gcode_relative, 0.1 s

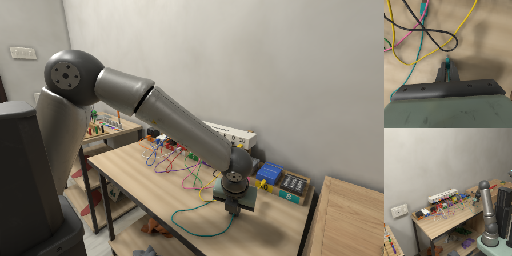R -217 -446 15, 10 -36 -93, -96 -28 0, 9. Base. Camera -393 -30 423, 62 -72 -31, -76 -65 2

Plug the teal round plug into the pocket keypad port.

G91 G1 X-0.2 Y1.4 Z8.0 A0.0 B0.0 C0.0 S0.0
